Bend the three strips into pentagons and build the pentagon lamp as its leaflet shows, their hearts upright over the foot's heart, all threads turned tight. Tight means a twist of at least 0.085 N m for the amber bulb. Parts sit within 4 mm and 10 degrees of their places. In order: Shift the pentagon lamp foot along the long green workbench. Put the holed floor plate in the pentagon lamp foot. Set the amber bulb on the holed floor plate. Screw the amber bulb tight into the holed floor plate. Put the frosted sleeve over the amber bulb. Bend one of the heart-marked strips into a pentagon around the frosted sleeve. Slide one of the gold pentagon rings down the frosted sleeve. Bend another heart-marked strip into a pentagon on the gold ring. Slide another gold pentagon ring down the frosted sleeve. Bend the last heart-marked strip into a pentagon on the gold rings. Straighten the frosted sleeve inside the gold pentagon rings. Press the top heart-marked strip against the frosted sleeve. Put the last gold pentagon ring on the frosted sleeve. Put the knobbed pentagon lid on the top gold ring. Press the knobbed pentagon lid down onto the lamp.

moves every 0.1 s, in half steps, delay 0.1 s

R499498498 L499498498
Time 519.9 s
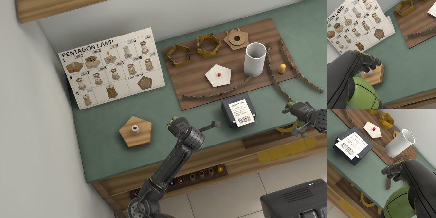C563 R596884426500600499458501591096t515488623i521606624m504606625r487607622l472604602e677860386 L490875417499600500542500409096t515512623i521394624m504394625r487393622l472396602e453856340

hold
R493498494497500503500
R483500489493500510500
R472500483489502517500e495502503
R461500476485504523500e497500503
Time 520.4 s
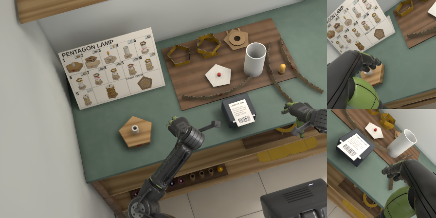C563 R592885424492600494458503591096t515488623i521606624m504606625r487607622l472604602e676861386 L490875417499600500542500409096t515512623i521394624m504394625r487393622l472396602e453856340

R453498469479504529500e497500503
R442496462471506535500e499502504
R435490458465508542500e494504505
R429480452457512546500e496504505
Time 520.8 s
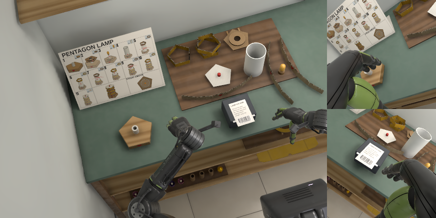C563 R579884416467591475461511591096t515488623i521606624m504606625r487607622l472604602e676861387 L490875417499600500542500409096t515512623i521394624m504394625r487393622l472396602e453856340

R428472447448514549500e494506505
R426460447439516553500e494506505
R429448450430520554500e493506504
R431434457420524553500e494504507
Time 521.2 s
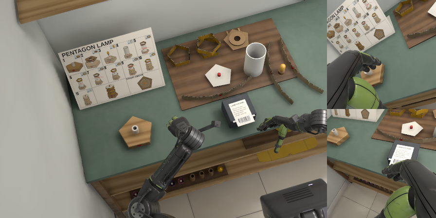C563 R564876405438560450463533587096t515488623i521606624m504606625r487607622l472604602e674863389 L490875417499600500542500409096t515512623i521394624m504394625r487393622l472396602e453856340

R437424467407526554500e491506508
R447418482399526552500e491506508
R456414500392528549500e491506508
R465414521382528546500e489506509
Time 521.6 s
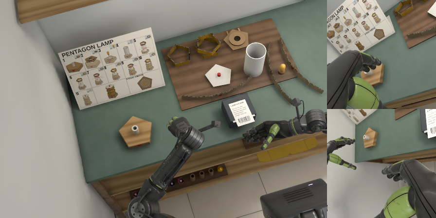C563 R550857400416490447457571555096t515488623i521606624m504606625r487607622l472604602e672864391 L490875417499600500542500409096t515512623i521394624m504394625r487393622l472396602e453856340

R475424543376528545500e489506509
R485440566370528543500e486506511
R494460577365526541500
R495476567365518539500
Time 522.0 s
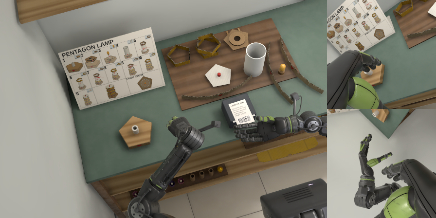C563 R546840414423436505436576490096t515488623i521606624m504606625r487607622l472604602e670865393 L490875417499600500542500409096t515512623i521394624m504394625r487393622l472396602e453856340

R493492552365512541500
R493508546367510540500
R502510557374514538500
R513508570384522539500e482494518
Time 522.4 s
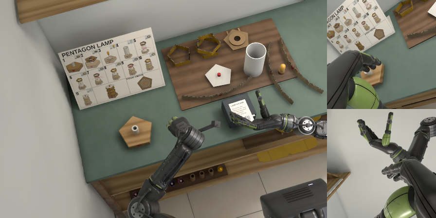C563 R545840429444458572418516445096t515488623i521606624m504606625r487607622l472604602e665867396 L490875417499600500542500409096t515512623i521394624m504394625r487393622l472396602e453856340

R520518573389528538500e482488520
R524530561392530535500e480486519
R522544544397532532500e480486519
R521552527404534528500e482490518
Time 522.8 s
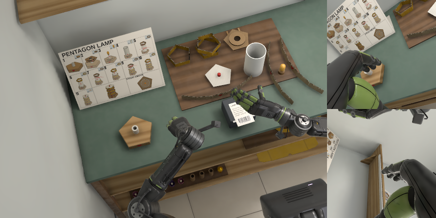C563 R550848445466519592413457477096t515488623i521606624m504606625r487607622l472604602e662864400 L490875417499600500542500409096t515512623i521394624m504394625r487393622l472396602e453856340

R523558513408534523500e478490517
R523556499415534519500e483484516
R523554486423536515500e485482516
R524552476428536510500e481486515
